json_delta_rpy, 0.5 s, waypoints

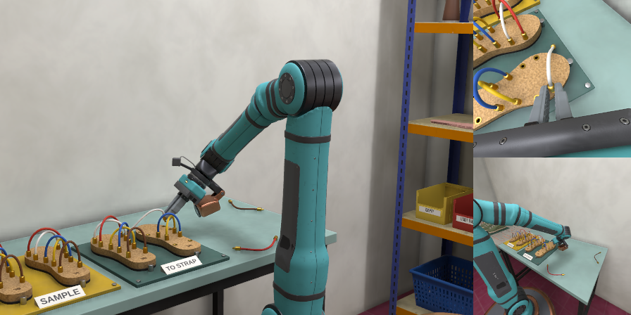R 548 49 70, 21 65 -73, 97 -26 5, 10. Camera -980 1003 627, 77 -61 -21, -62 -79 1

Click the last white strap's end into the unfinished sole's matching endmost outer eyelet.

{"arm": {"position": {"x": 0.8, "y": 0.0, "z": -14.3}, "grip": 0.00}}
